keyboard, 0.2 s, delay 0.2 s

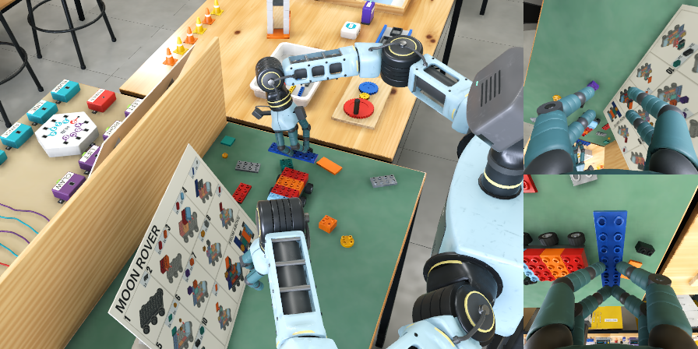R 67 985 1082, 32 94 -14, 41 0 91, 13, tips 18 -15 131, 19 15 131, -19 7 128, -19 -5 128. L -4 880 624, -6 97 25, -97 0 -25, 43, tips 19 30 131, 19 -29 131, -19 -30 131, -19 30 131. Base. Camera 1973, -2 71 71, 100 3 0

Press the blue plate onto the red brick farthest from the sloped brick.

R> d1 r10 s32 x13
